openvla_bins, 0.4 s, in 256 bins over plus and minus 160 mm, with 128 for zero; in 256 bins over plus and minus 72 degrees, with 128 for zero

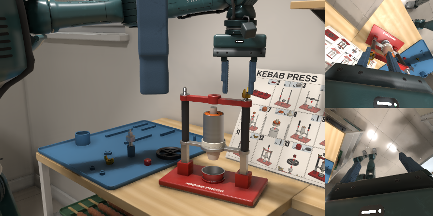R -8 -37 327, 2 97 24, 3 24 -97, 110. L 172 -45 825, 1 97 24, -97 -4 23, 46. Base. Camera 425, -2 -97 -24

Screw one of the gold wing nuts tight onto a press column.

128 128 128 128 128 128 255 110 123 150 128 117 125 106 128 128 128
